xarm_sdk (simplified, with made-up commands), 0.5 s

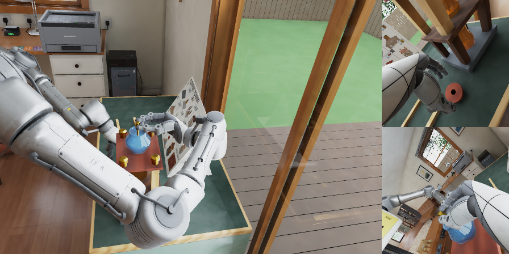R 443 -245 353, -76 65 -3, 65 76 -4, 8, tips 16 38 135, 26 62 135, 6 63 135, -11 47 60. L 499 -69 59, 0 0 -100, -37 93 0, 72, tips 11 -7 134, 25 -95 135, 7 -95 135, -11 -44 71. Base. Camera -70 -775 866, 68 46 -57, 60 -79 9
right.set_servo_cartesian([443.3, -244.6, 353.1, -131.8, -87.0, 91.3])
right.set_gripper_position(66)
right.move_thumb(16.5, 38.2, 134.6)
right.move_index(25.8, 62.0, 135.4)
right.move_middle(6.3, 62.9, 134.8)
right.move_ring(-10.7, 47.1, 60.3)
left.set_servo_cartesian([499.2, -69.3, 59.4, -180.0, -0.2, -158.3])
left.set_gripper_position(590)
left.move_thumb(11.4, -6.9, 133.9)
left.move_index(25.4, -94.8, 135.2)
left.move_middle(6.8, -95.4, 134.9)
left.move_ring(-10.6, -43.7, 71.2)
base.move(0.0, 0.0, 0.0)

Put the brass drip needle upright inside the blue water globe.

right.set_servo_cartesian([443.2, -244.7, 353.4, -132.0, -87.0, 91.4])
right.set_gripper_position(81)
right.move_thumb(16.5, 37.1, 134.6)
right.move_index(25.6, 63.1, 135.4)
right.move_middle(6.4, 63.8, 134.6)
right.move_ring(-10.6, 47.1, 60.3)
left.set_servo_cartesian([499.5, -69.0, 34.7, -180.0, -0.2, -158.3])
left.set_gripper_position(486)
left.move_thumb(12.7, -13.7, 133.9)
left.move_index(25.4, -88.4, 135.2)
left.move_middle(6.8, -88.9, 134.9)
left.move_ring(-10.7, -43.7, 70.8)
base.move(0.1, -0.2, 0.0)
